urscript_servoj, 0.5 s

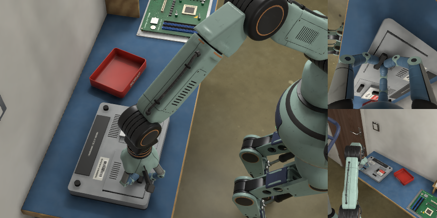R joints -46 38 85 -13 50 50, 394 400 33, 6 -3 -100, 100 6 6, 10, tips 0 -17 132, 7 8 128, -7 8 129. Torso joints 243. Base. Camera 182 904 1052, 17 -58 -80, -96 -27 0
servoj([-0.7947, 0.6641, 1.4880, -0.2332, 0.8687, 0.8794])
rq_move(237)
set_thumb([0.000, -0.017, 0.132])
set_index([0.007, 0.008, 0.128])
set_middle([-0.007, 0.008, 0.129])
set_torso([0.243])
set_base([0.000, 0.000, 0.0000])

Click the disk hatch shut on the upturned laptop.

servoj([-0.7910, 0.6675, 1.4897, -0.2095, 0.8592, 0.8617])
rq_move(255)
set_thumb([0.000, -0.007, 0.126])
set_index([0.003, 0.002, 0.123])
set_middle([-0.002, 0.001, 0.123])
